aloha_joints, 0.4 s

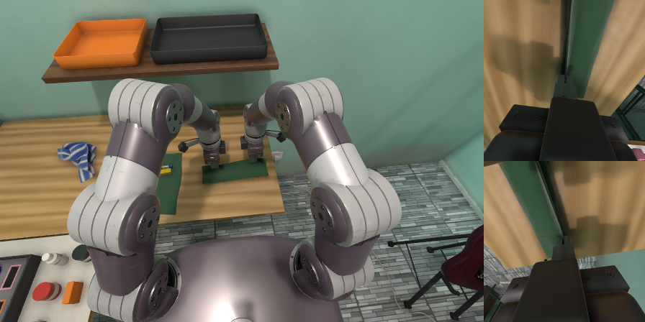R joints -14 20 41 80 0 39 -76, 458 -93 807, 0 0 -100, 100 0 0, 2. L joints -20 30 22 93 0 36 -71, 445 51 806, -1 1 -100, -100 1 1, 2. Torso joints 598. Base. Head -6 56. Camera 13 -7 1461, 55 -5 -83, -10 -100 0
[-0.344, 0.519, 0.383, 1.619, -0.002, 0.634, -1.231, 0.02, -0.237, 0.342, 0.709, 1.404, 0.002, 0.681, -1.332, 0.02, 0.598, 0.000, 0.000, 0.000, -0.099, 0.980]

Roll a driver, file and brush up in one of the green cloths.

[-0.335, 0.561, 0.367, 1.569, -0.004, 0.656, -1.238, 0.00, -0.230, 0.385, 0.690, 1.359, 0.000, 0.698, -1.338, 0.00, 0.598, 0.000, 0.000, 0.000, -0.097, 0.979]
